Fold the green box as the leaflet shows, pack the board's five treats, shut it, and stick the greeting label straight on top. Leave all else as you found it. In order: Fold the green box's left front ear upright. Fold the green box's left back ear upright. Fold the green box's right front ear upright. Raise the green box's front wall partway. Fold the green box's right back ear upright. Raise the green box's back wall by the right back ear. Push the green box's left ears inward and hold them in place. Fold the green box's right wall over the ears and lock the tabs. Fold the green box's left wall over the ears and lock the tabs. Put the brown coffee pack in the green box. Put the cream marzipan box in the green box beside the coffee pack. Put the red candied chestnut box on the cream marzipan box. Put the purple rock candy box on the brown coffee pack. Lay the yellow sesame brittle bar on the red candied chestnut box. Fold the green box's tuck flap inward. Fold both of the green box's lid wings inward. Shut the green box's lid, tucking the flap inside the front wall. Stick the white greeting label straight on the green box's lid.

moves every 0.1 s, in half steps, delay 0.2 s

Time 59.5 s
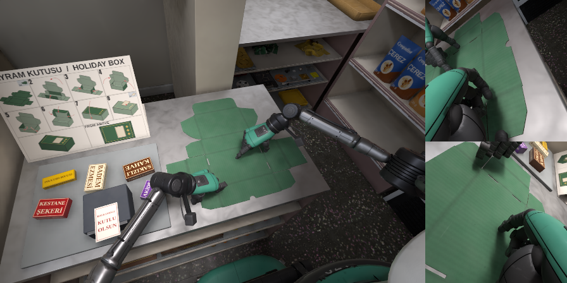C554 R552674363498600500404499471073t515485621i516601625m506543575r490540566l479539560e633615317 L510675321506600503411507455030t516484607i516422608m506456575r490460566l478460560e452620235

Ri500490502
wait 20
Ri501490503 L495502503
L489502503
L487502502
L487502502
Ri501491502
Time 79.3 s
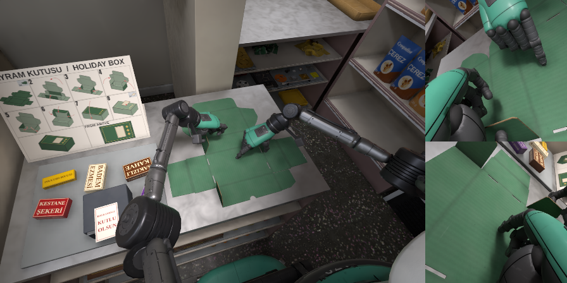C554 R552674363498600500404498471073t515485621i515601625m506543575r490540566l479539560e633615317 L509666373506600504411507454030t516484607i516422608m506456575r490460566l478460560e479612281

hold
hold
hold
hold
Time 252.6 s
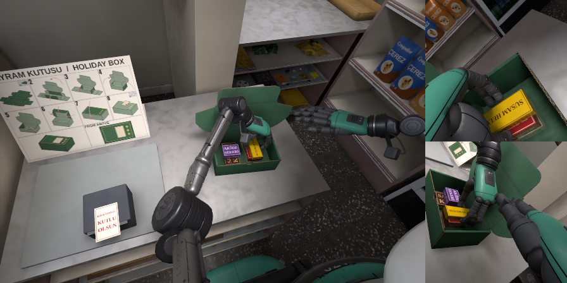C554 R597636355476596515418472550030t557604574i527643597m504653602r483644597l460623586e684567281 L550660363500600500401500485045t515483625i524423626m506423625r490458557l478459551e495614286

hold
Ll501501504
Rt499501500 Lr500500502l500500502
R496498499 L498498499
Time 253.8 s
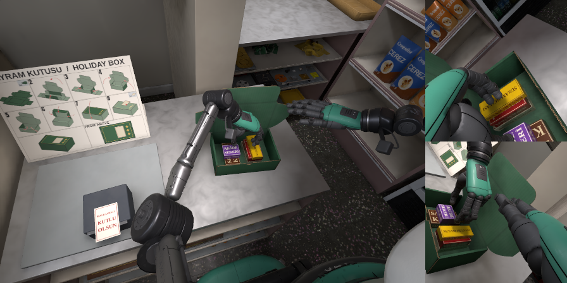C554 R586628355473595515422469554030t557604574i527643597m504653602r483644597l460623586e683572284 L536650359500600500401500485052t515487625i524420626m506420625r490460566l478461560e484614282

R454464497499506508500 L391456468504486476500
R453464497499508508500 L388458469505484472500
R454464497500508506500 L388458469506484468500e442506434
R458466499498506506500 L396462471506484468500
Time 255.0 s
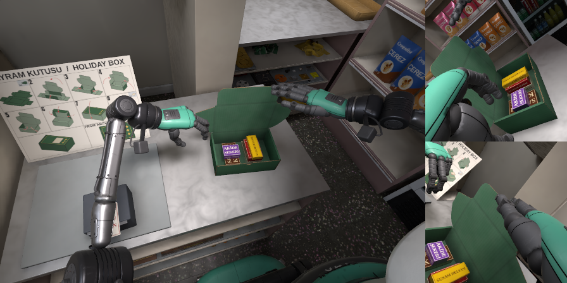C554 R568615354466592517431463562030t555604574i527643597m504653602r483644597l460623586e676593293 L496633348529595510410531470052t515487625i524420626m506420625r490460566l478461560e460618260

hold
hold
Lt505498500i500496500m500499500
Lt531482498i501481498m500488502r500501505l501500501
Lt551459486i502459489m500462499r499491535l500500516
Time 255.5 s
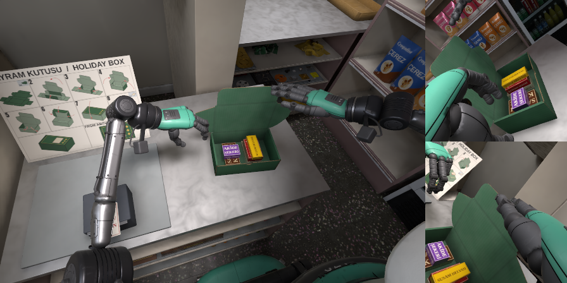C554 R568615354466592517431463562030t555604574i527643597m504653602r483644597l460623586e676593293 L496633348529595510410531470052t515487625i524420626m506420625r490460566l478461560e460618260

Lt549439468i502452481m499442487r494449554l493478540
Lt519432456i502458476m498445477r493405532l481437537
Lt490445461i501477482m498465479r494405497l480423512
Lt484470478i500490490m499486489r497443477l484440487
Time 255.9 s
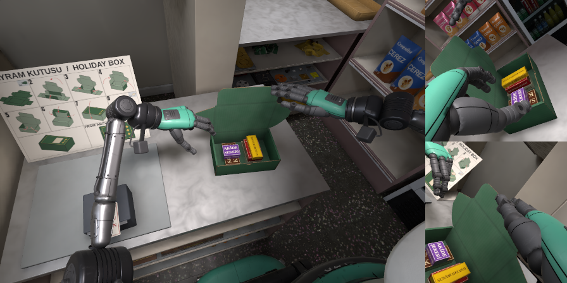C554 R568615354466592517431463562030t555604574i527643597m504653602r483644597l460623586e676593293 L496633348529595510410531470054t566451613i526382617m506383625r489451602l479460579e460618260

Li500495494m500494494l497476487
Lt495496498i500497496r500495494l502492492
R486500504499504497500 L503528497501500498500l502496495
R462496513497512497500 L507580492502500494500i500497497
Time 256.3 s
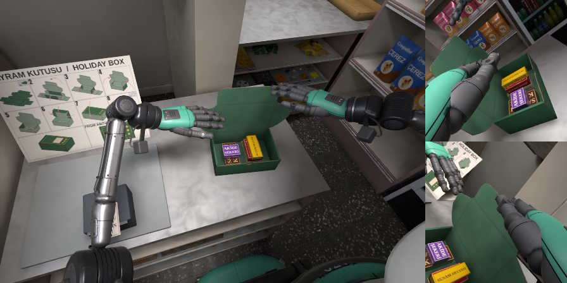C554 R568615354466592517431463562030t555604574i527643597m504653602r483644597l460623586e676593293 L496633348529595510410531470030t558398575i526359600m504348603r482357599l459381590e460618260

R439494520495518496500 L510622489501500490500i500497496l500498498
R432492521495520496500 L508636488504500489500t501500500
R432492521495518496500 L508626488504500489500
R437494519495518496500 L508606490503500492500
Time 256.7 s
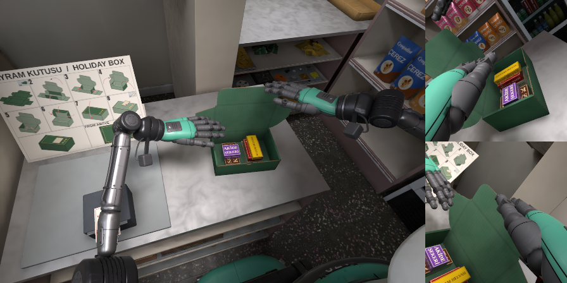C554 R560615357469594517436466569030t556604574i527643597m504653602r483644597l460623586e663606303 L498650346534594511411535471029t556396574i526358599m505346602r482355597l460378585e464625255

R451502513497514497500 L506574494501498496500t499500500
R475512506499508497500 L503546497503498499500
R493516502 L501524498t498499500
hold
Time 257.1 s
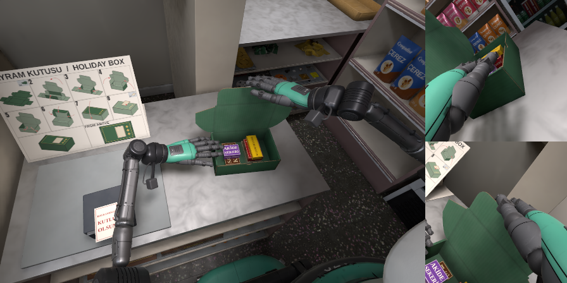C554 R549614360473595517443470576030t556604574i527643597m504653602r483644597l460623586e651611311 L499668345538592512413540471029t558397574i526359600m505346602r482355597l460378585e468629253

L502500501t498499500
hold
R500500500 Lt501501500
Lt500501500
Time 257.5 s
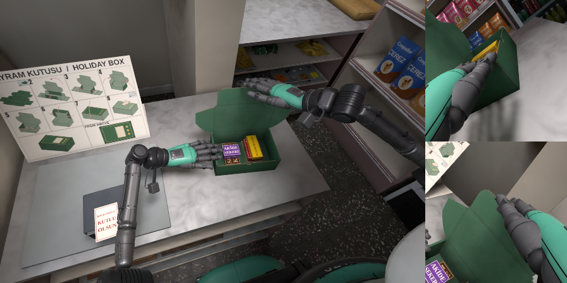C554 R548616360474595517443471577030t556604574i527643597m504653602r483644597l460623586e650612311 L500672344538591513413540471028t556396574i526359600m505346602r482355597l460378585e469630253

Lt501500500
R502500501
hold
Lt499500500
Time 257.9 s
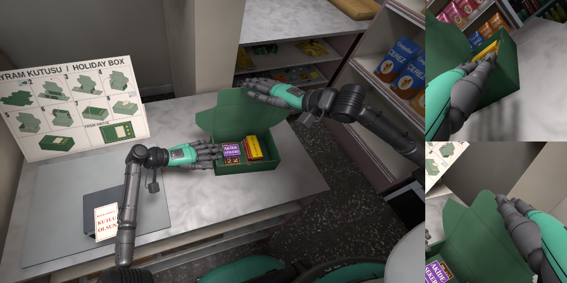C554 R548616360474595517443471577030t556604574i527643597m504653602r483644597l460623586e650612311 L500672344538591513413540471029t556396574i526359600m505346602r482355597l460378585e469630253

hold
R500498500
hold
L500502500
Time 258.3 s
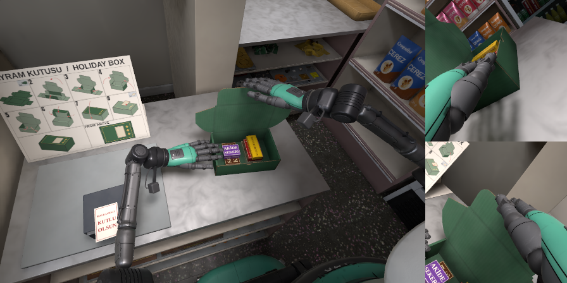C554 R549616361474595517443471577030t556604574i527643597m504653602r483644597l460623586e650611311 L500672344538591513413540471029t555396574i526359600m505346602r482355597l460378585e469630253

L500506500
R500500500 L500508500i501498497
L500508500
Li501498497
L501506498
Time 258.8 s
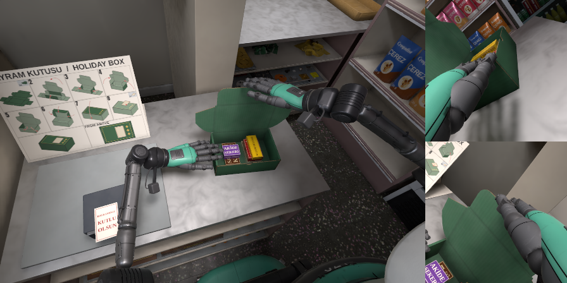C554 R549616361474595517443471577030t556604574i527643597m504653602r483644597l460623586e650611311 L500672344538591513413541471029t555396574i526358599m505346602r482355597l460378585e469630253

Li501498497
hold
Li501499497
Li501499497
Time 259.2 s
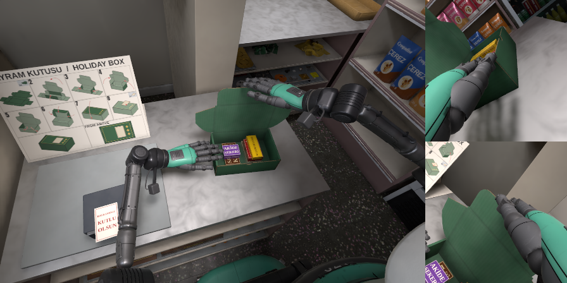C554 R549616361474595517443471577030t556604574i527643597m504653602r483644597l460623586e650611311 L500673344539591513414541471030t555396574i527356597m505346602r482355597l460378585e469630253

R499500502 Li501499497
R499508508502502501500 L500504500i501499497
R498516512 L500506500i501498495
R501518504 Li501498495
R500514494499500502500 Li501497494
R503510478 L501506498i501497494
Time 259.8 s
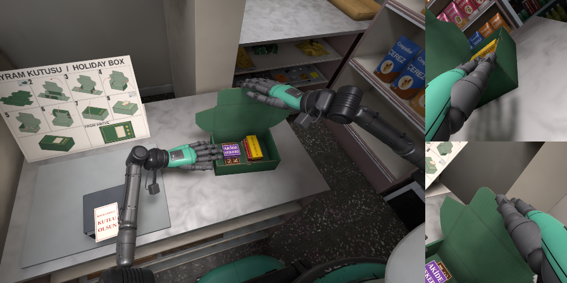C554 R548618362474595518444470577030t556604574i527643597m504653602r483644597l460623586e650612310 L499673344539591513414541471031t555396574i527355595m505346602r483354596l460378585e470630253

R505508466 Li501497494r500501502
R507508460502500501500 Li501497494r500502503
R506512462506500500500 L500504500i501497493
R506520470516500501500l499500500 L500506500i501497493r499502502
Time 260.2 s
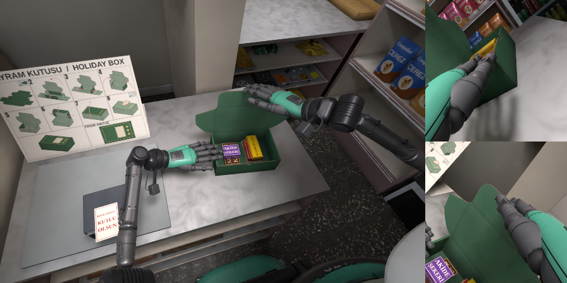C554 R549620357473595518444469577030t556604574i527643597m504653602r483644597l460623585e652613308 L500674344539591513414541471032t555396574i527353593m505346602r482353595l460378585e470630253

R503528478526500504500 L500506500i500500499
R503530486528500505500 L500506500i499502502
R500530494528500505500l500498502 L500506500i499502503m500501501r500504504
R500530500526500504500 L500508500i499502502r500505505
